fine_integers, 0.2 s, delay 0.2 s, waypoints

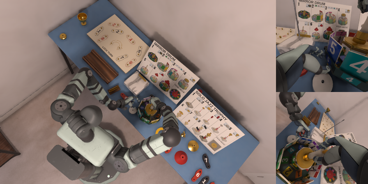R 472 -156 202, 0 1 -100, 50 87 1, 30, tips 13 18 105, 20 60 105, 6 61 105, -8 34 55. L 454 -55 55, 21 -79 -57, -97 -26 0, 36, tips 12 -15 104, 19 -63 106, 5 -64 105, -8 -34 55. Base. Camera 20 -217 1586, 32 13 -94, 59 -80 9
47196,-15633,20190,-8101,-30300,-119,3004,1305,1808,10462,1971,6042,10549,565,6102,10503,-826,3424,5521,45448,-5527,5526,18840,-14482,9802,3603,1222,-1481,10428,1899,-6309,10577,527,-6379,10496,-833,-3380,5546,0,0,0

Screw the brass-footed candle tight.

47314,-15794,20190,5558,-30922,-98,3042,1311,1730,10383,1969,6036,10551,564,6108,10500,-828,3424,5531,45503,-5642,5510,18816,-14495,9781,3613,1280,-1432,10424,1916,-6377,10495,524,-6399,10502,-831,-3381,5557,-2,-9,-2
